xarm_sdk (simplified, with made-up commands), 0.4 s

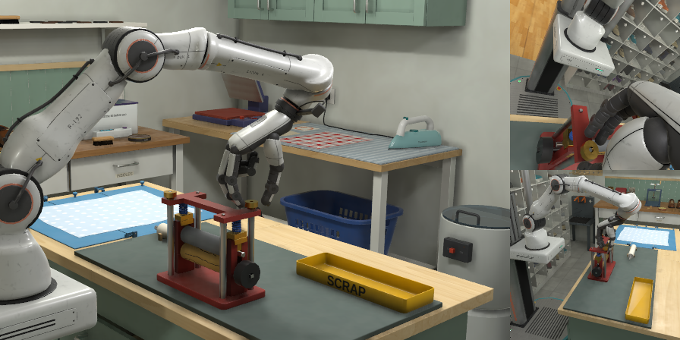R 577 -112 239, 0 0 -100, -84 54 0, 37, tips 21 38 177, 34 96 178, 9 96 178, -14 57 94, -31 56 84. Base. Camera -561 -1324 660, 67 71 -21, 73 -68 1
arm.set_servo_cartesian([576.6, -112.0, 239.4, -179.7, 0.0, -122.7])
arm.set_gripper_position(229)
arm.move_thumb(21.3, 37.6, 176.7)
arm.move_index(33.7, 95.7, 177.9)
arm.move_middle(9.3, 95.5, 178.3)
arm.move_ring(-14.0, 57.4, 94.0)
arm.move_little(-30.5, 55.8, 84.4)
base.move(0.0, 0.0, 0.0)

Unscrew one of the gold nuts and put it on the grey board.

arm.set_servo_cartesian([576.5, -111.3, 239.7, -180.0, 0.6, -122.7])
arm.set_gripper_position(214)
arm.move_thumb(21.3, 39.6, 176.8)
arm.move_index(33.7, 94.7, 177.9)
arm.move_middle(9.3, 93.5, 178.3)
arm.move_ring(-14.0, 57.5, 94.2)
arm.move_little(-29.7, 55.9, 83.9)
